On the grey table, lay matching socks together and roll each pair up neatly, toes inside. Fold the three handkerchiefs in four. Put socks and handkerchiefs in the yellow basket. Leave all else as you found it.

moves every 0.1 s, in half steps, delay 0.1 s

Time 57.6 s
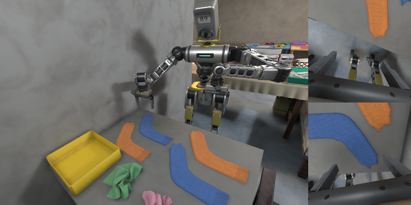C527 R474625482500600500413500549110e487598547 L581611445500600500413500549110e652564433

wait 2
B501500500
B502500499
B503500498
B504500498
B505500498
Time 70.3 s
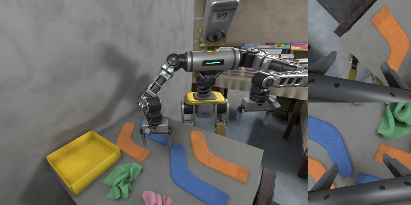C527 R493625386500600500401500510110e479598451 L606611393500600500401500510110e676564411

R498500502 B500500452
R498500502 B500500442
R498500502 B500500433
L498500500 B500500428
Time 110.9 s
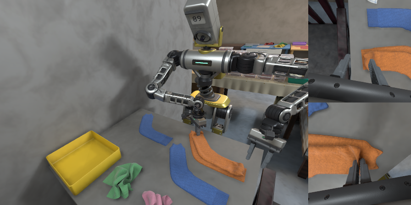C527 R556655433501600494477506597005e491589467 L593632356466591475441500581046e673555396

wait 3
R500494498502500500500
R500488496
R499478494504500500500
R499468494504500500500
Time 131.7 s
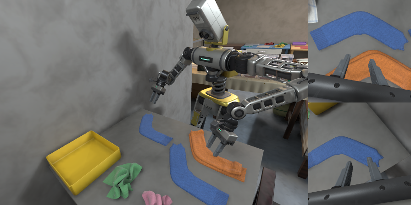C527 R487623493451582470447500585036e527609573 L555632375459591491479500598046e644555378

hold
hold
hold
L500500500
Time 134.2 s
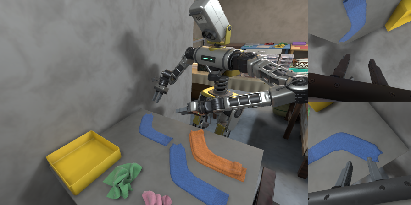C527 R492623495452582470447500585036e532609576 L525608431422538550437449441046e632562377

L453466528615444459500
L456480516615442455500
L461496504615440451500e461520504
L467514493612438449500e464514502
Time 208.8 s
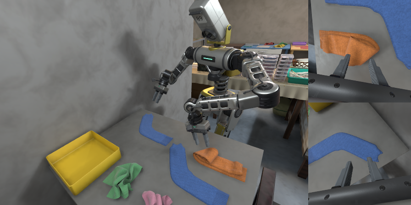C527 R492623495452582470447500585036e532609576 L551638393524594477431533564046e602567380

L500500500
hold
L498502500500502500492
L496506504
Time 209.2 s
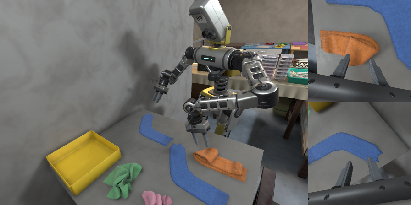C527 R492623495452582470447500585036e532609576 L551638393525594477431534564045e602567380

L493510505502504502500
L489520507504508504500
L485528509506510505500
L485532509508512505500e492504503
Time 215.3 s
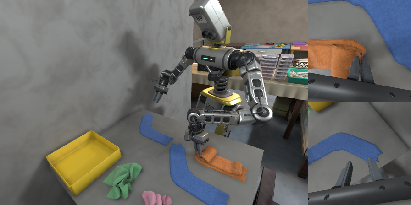C527 R492623495452582470447500585036e532609576 L548653394512598484440520577006e612598393

L517464486520492518500
L519466486522492518500
L520470484523492516500
L522474482521490516500
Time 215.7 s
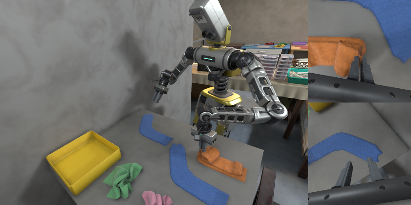C527 R492623495452582470447500585036e532609576 L552645391500600500434500575006e622594389

L524480480518490518500
L528482479518488518500
L532484477516488518500
L533484475516488518500
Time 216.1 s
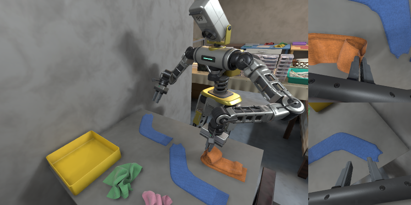C527 R492623495452582470447500585036e532609576 L556642387488599512430483569006e635588386

L533488475516488518500e560462500
L533492475516488518500
L535498475516488518500
L533502475516488520500
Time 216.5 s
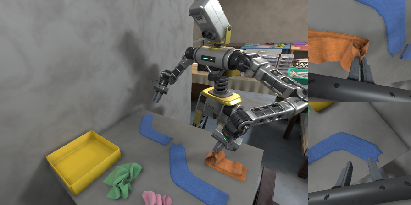C527 R492623495452582470447500585036e532609576 L564639381472593523427464558006e648579386

L533508475514490519500
L533512475514490519500
L533516475514490519500
L532518477514490519500
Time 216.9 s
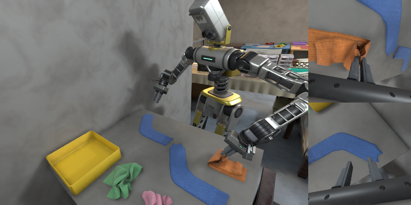C527 R492623495452582470447500585036e532609576 L571640376456585530430447548005e657573388

L530520479512490517500
L528522481511492515500
L524526480509492515500
L522528480509492515500
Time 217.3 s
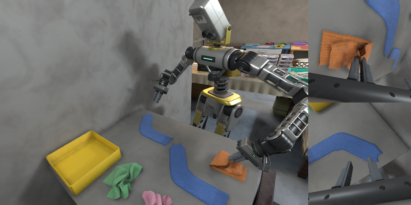C527 R492623495452582470447500585036e532609576 L577645371444575533435434538005e662581395

L517524488507496511500
L511516493503498506500
L504508496502498504500
hold
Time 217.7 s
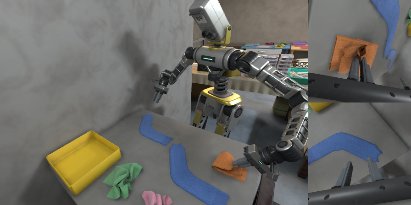C527 R492623495452582470447500585036e532609576 L581649369437570535439428533005e663587399

L500500500
hold
hold
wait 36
L504500496500500500527
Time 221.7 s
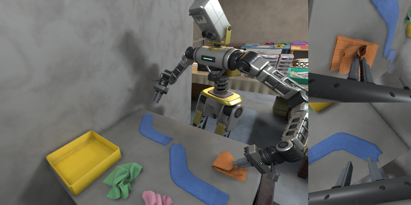C527 R492623495452582470447500585036e532609576 L581649369437569534439428533005e663588399

L509500493
L517496486
L524490480500500498500
L520484484495502489500
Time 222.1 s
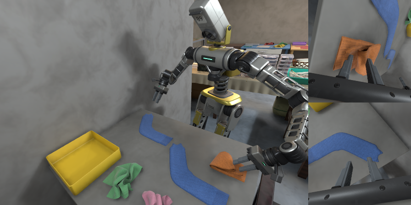C527 R492623495452582470447500585036e532609576 L583648366437569534439428533032e663587399

L509482493488506481500
L502478498484506476500e505446474
L502478498484506474500
L502476498484506474500
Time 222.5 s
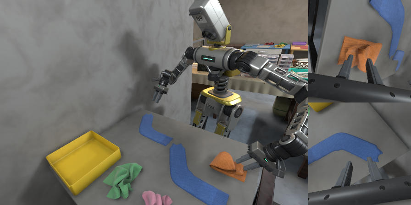C527 R492623495451582470447500585036e532609576 L585645365446579531432438539032e664579396

L500478500484506474500
L500480500484506474500
L500482500484506474500
L495484506482506474500
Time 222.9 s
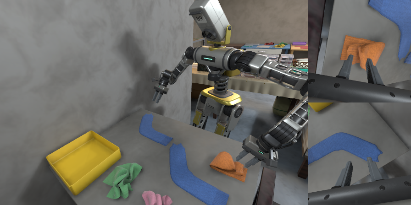C527 R492623495452582470447500585036e532609576 L586640365466592522423460550032e663569390

L487486513482506474500
L480486520482506474500
L474486524482508474500
L471488525482506476500
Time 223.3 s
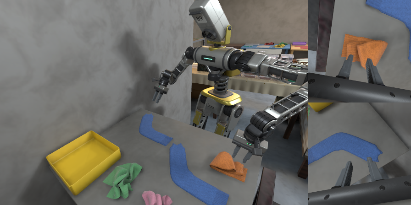C527 R492623495451582470447500585036e532609576 L582637368486598510420483557032e656559384

L471492527482506476500
L471496527484506476500
L471500525484506478500
L471506525484506480500
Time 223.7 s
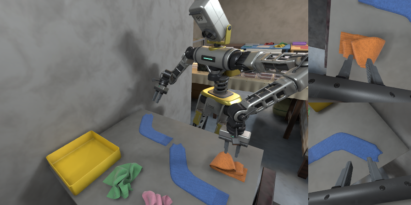C527 R492623495451582470447500585036e532609576 L576635373504600497422505562032e636541378

L476512524486504483500
L480510518489504487500e419478508
L489508511493502491500e443482508
hold
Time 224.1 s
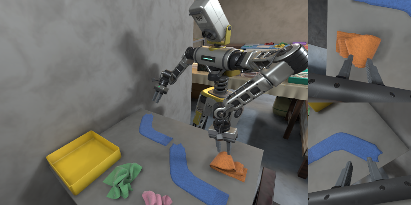C527 R492623495452582470447500585036e532609576 L571637378516598487425520563032e616534378

hold
hold
L498500500
hold
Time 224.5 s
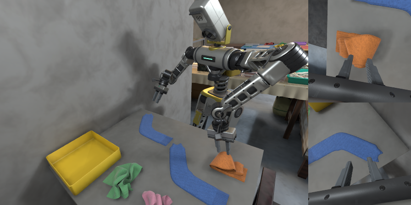C527 R492623495452582470447500585036e532609576 L571638378516598487425521563032e613533379

L500498498
L505496494498498500500
L509492487
L514490481496496500500
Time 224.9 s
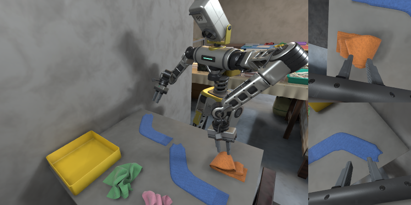C527 R492623495452582470447500585036e532609576 L572637377516598486425522562032e613533379

L518488476496492500500
L525484470496490500500e528490501
L529482467494488501500e536490502
L533482467494486501500e540492502
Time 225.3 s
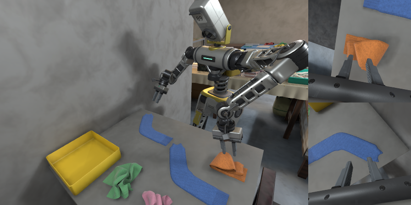C527 R492623495452582470447500585036e532609576 L576634371517597484421523557032e618531378

L537482468496486500500e544496502
L539482468496484500500e548498503
L543486472496484502500e552506503
L545490476498484502500e552508505
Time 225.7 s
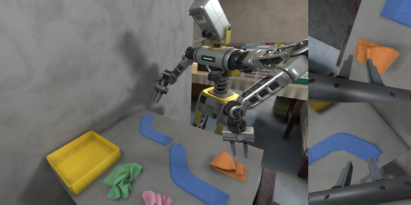C527 R492623495452582470447500585036e532609576 L584630365518597483415524547032e628531379

L544492480498484500500e550512505
L542496484500484500500
L539502490502484500500e548520507
L537506496502486500500e544528506
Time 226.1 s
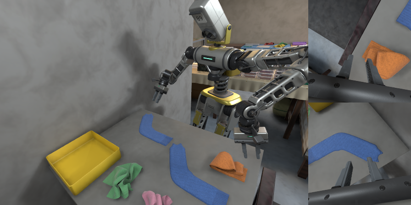C527 R492623495452582470447500585036e532609576 L594629361519597485410523537032e639533380

L532508501502488500500e540530506
L525512507504490500500e534532505
L519516512506494501500e528538505
L513518515506496501500e524540504
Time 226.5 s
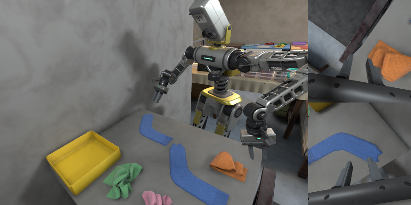C527 R492623495452582470447500585036e532609576 L600631361520597489407522530032e648539381

L504520519506498501500e520542504
L496522524508498501500e510544501
L486522525508502501500e502544498
L479520526508504501500
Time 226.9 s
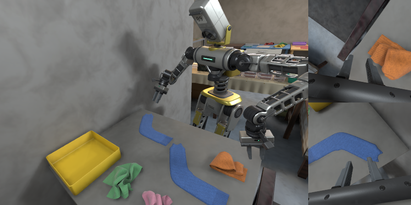C527 R492623495452582470447500585036e532609576 L600635365519598494406520529032e652548382

L473518527508506501500
L467514527506510501500e484542494
L465512527504512500500e478534494
L459506524502512500500e471526491
